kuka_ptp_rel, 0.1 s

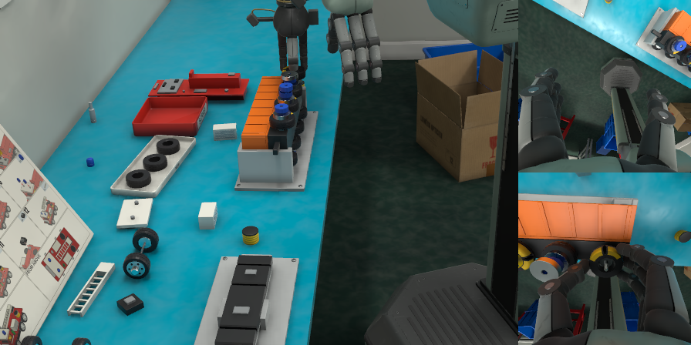R joints 122 38 -123 132 -65 11 -75, 403 -174 144, 1 1 -100, -27 -96 -1, 47, tips 0 -31 145, 23 25 145, 0 34 147, -23 26 146. L joints -27 137 50 124 -74 39 -109, 421 242 318, 0 0 -100, 0 -100 0, 126, tips 0 76 145, 23 -74 147, 0 -74 147, -23 -74 147. Torso joints 689. Base. Camera 826 1428 808, -17 -86 -49, -97 24 -7

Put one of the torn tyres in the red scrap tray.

R: PTP_REL {A1 -0.38, A2 0.52, A3 0.86, A4 0.14, A5 -0.73, A6 -0.10, A7 9.49}
R: GRIP(31.8)
